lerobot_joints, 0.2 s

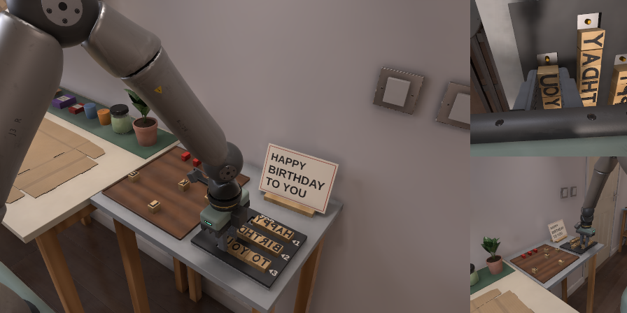R joints 7 32 -15 119 20 28 53, 473 -148 40, 8 0 -100, 100 -1 8, 25. Torso joints 496. Base. Camera 15 -483 645, 68 48 -56, 58 -81 2
{"j1.pos": 6.6, "j2.pos": 31.6, "j3.pos": -15.4, "j4.pos": 118.9, "j5.pos": 20.1, "j6.pos": 27.7, "j7.pos": 53.2, "grip.pos": 23, "t1.pos": 495.8, "forward.pos": 0.0, "left.pos": 0.0, "turn_left.pos": 0.0}

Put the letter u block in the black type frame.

{"j1.pos": 5.5, "j2.pos": 33.7, "j3.pos": -16.6, "j4.pos": 116.5, "j5.pos": 19.0, "j6.pos": 31.1, "j7.pos": 54.7, "grip.pos": 0, "t1.pos": 495.8, "forward.pos": 0.0, "left.pos": -0.2, "turn_left.pos": 0.0}
